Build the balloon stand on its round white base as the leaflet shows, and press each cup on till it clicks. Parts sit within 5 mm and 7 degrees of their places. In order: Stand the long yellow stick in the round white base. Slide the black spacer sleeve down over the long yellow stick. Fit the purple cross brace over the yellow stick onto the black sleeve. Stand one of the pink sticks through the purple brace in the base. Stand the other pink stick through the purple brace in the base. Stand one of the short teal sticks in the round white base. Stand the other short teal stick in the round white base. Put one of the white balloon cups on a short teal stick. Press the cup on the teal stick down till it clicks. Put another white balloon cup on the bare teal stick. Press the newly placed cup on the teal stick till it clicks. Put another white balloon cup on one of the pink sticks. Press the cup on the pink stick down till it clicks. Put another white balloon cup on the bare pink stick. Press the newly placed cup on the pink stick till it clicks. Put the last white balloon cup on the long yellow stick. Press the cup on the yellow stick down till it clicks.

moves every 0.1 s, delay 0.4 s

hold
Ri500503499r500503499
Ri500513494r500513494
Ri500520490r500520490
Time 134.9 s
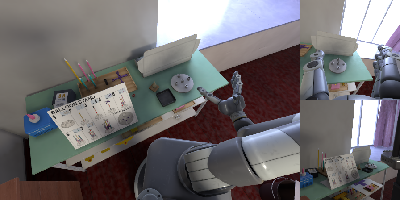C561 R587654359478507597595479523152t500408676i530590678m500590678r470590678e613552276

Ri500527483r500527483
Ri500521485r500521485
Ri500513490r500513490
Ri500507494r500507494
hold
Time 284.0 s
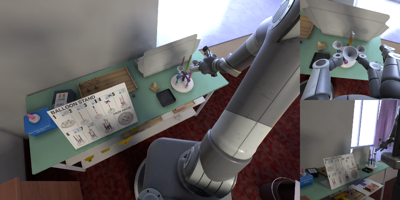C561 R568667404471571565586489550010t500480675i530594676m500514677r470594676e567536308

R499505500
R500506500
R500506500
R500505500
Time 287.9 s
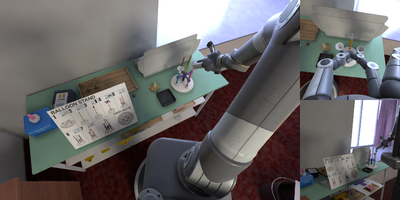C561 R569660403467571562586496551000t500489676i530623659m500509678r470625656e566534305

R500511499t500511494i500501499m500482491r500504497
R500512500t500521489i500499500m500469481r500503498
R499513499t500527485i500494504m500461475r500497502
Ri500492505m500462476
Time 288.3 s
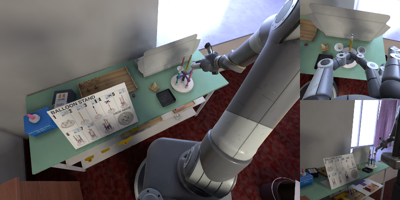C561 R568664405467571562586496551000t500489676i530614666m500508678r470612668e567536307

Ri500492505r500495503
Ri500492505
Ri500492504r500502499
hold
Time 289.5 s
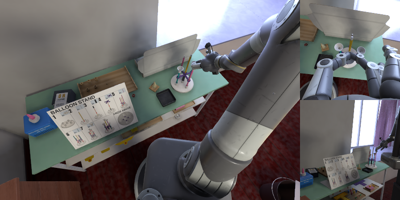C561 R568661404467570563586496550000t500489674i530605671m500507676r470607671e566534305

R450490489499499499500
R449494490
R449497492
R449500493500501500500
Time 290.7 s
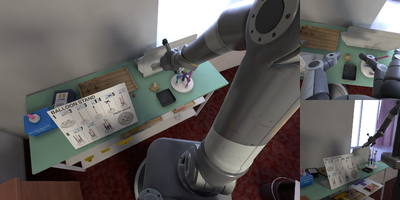C561 R512652395468573560586496551054t500460676i530625657m500538678r470625657e544525292

R453519506497496498500
R453518507497495498500
R453517507496493498500
R452517505495491497500
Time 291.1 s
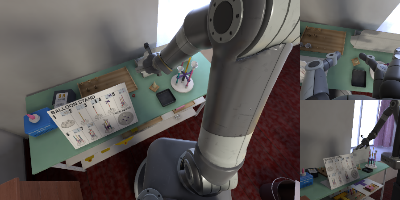C561 R491659395468574559586496551054t500460676i530625657m500538678r470625657e532528299

R453518504495488496500
R454518502495486495500
R455519499495485495500
R457520495495485495500
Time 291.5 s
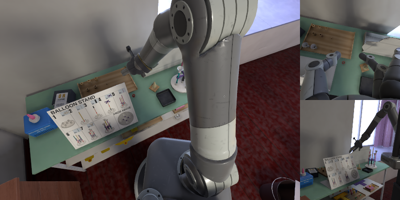C561 R470667398467578553582496558054t500460676i530625657m500538678r470625657e522535309

R459521492495484495500
R461521489496484494500
R463523487496484494500e490531523
R462525484497484495500e487533521
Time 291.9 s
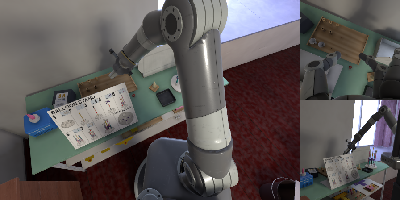C561 R449676398464585539568495573054t500460676i530625657m500538678r470625657e520545322

R462527483497484495500
R462528481498485495500
R464529481499486495500
R469527483499488496500
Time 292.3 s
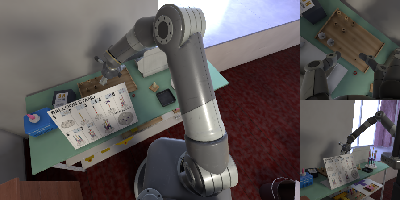C561 R432686394465590524548495588054t500460676i530625657m500538678r470625657e516558333

R476525486500492497500
R484520490500495499500
R490515493500497500500
R496508498
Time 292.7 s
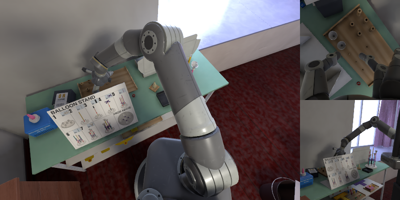C561 R415698385468594513526496597054t500460676i530625657m500538678r470625657e506573338

R499503499
R500500500
hold
hold
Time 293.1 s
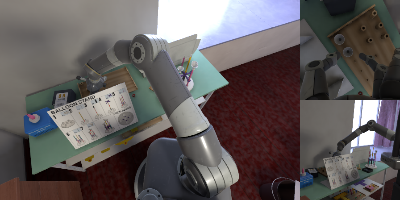C561 R407708381470595509516496599054t500460676i530625657m500538678r470625657e499582339

R500509499
R500518499
R500523499500500499500
R500521499
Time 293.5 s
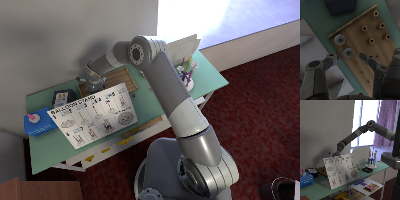C561 R407709380470595509516496599054t500460676i530625657m500538678r470625657e498583339

R500516498
R500511499
R500506501
hold
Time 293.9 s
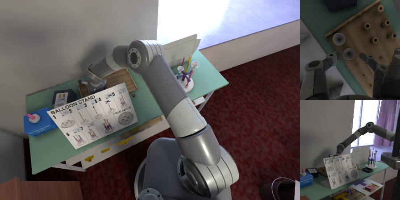C561 R407716380471595509516496599054t500460676i530625657m500538678r470625657e496587339

hold
hold
R501500500
Rt500504500m500496500
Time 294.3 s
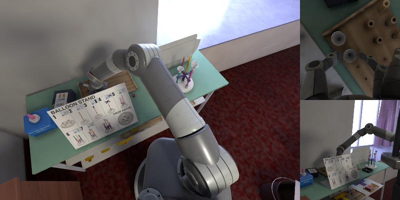C561 R407721380471595509516496599054t500460676i530625657m500538678r470625657e494591340

R500500500500499500500t500505500
Rm500496500
Rt500505500m500496500
Rt500505500m500496500
Rt500505500m500496500
Rt500505500m500496500
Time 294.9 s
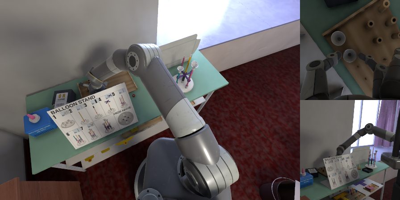C561 R407721380470595509515495599048t500463676i530625657m500535678r470625657e494591340

Rt500505500m500496500
R500498499t500501500m500498500
R501489499t500503499i500497502m500494498r500497503
R501480500t500506498i500493506m500489497r500493506
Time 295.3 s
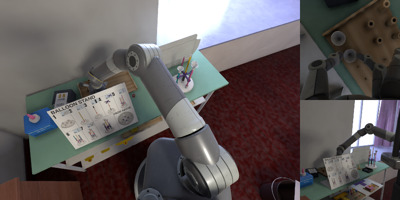C561 R407721380470595509515496599039t500469676i530625657m500531678r470625657e494591340

R505474503500501501500t500507498i500493506m500488497r500493506
R511472506500503500500t500508498i500492506m500488497r500492506e515480501
R522471513499506500500i500492506r500492506e521477501
R532471518499508500500i500492506r500492506e524474500
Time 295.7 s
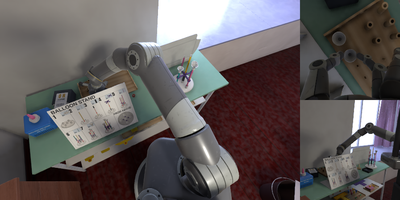C561 R407718380470595509515495599036t500470676i530623659m500529678r470623658e495589339

R539472521500509500500i500492505r500492505e527473499
R541473521500511500500i500492505r500492505e527473498
R542475519499511500500i500492505r500492505
R543474518499511499500i500492504r500492504
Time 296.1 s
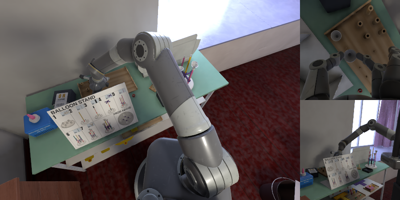C561 R414705384470595511522496597034t500471676i530613666m500528677r470613666e501580339

R544474515500512499500
R544473512500512500500
R544473508499512500500i500495502r500495502
R545472506499512499500
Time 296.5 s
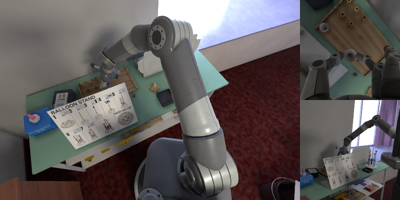C561 R432694393472595516537496593034t500471676i530603673m500528677r470603673e513568338

R545472502500512499500
R545472500500511499500
R545472501499510500500e526478480
R545473504499509500500e527481481
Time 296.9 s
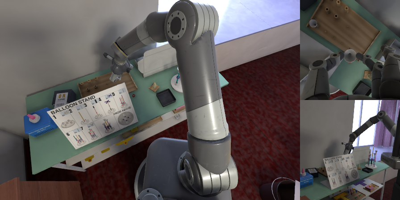C561 R452682398475595520554496584034t500471676i530596675m500528677r470597675e524555333

R546474507499507499500e525484483
R545475509499506499500e524487484
R545477513500505500500
R546478516500504500500
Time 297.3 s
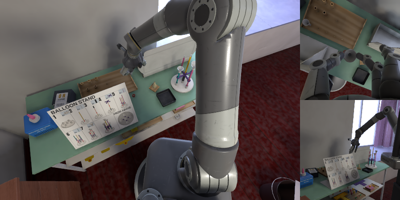C561 R472669399479595524567496574034t500471676i530595676m500528677r470595676e534543323

R547480518499503500500
R546482519499503500500
R547486519500503500500
R548488519500503500500
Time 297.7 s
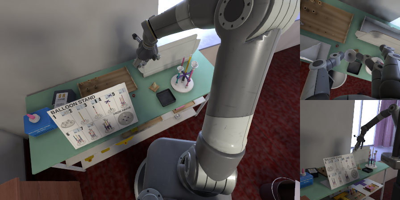C561 R492658403482595526574496567034t500471676i530595676m500528677r470595676e545537316

R549492519500504499500
R550496519500504499500e521507504
R550500518500504500500
R551503517500505500500
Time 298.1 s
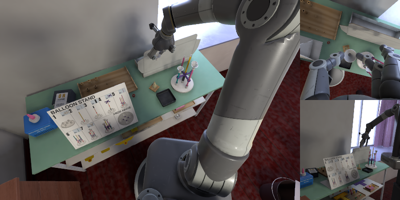C561 R513651411483595527577496564034t500471676i530595676m500528677r470595676e554536313

R549508516500505500500
R545512515500505500500
R540514512500505500500
R532515508501504499500
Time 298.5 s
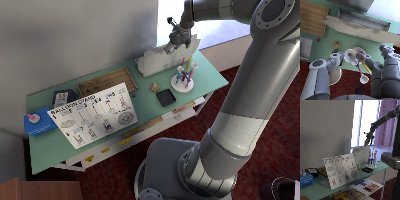C561 R535650419485595527581496559034t500471676i530594676m500528677r470595676e563539314

R520514505501502499500
R509511503
R504507501500501500500
hold
